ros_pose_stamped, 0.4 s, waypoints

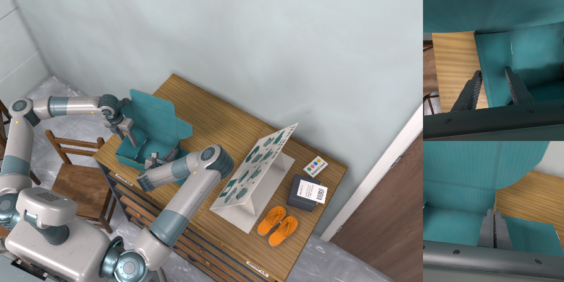R 628 -88 61, 87 2 -49, 2 -100 0, 2. L 593 123 61, 0 -18 -98, 2 -98 18, 50. Base. Camera -111 -580 1544, 49 21 -85, 39 -92 0
right_pose: {position: {x: 0.6284, y: -0.0881, z: 0.0613}, orientation: {x: -0.863, y: -0.007, z: -0.504, w: 0.005}}
right_gripper: {position: 0.0019}
left_pose: {position: {x: 0.5929, y: 0.1232, z: 0.0607}, orientation: {x: 0.996, y: 0.009, z: 0.001, w: 0.089}}
left_gripper: {position: 0.0496}
base: {forward: 0.0000, left: 0.0000, turn_left: 0.000}

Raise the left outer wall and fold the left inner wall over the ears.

right_pose: {position: {x: 0.6284, y: -0.0881, z: 0.0573}, orientation: {x: -0.863, y: -0.002, z: -0.505, w: 0.009}}
right_gripper: {position: 0.0000}
left_pose: {position: {x: 0.5929, y: 0.1232, z: 0.0247}, orientation: {x: 1.000, y: 0.009, z: -0.001, w: 0.002}}
left_gripper: {position: 0.0466}
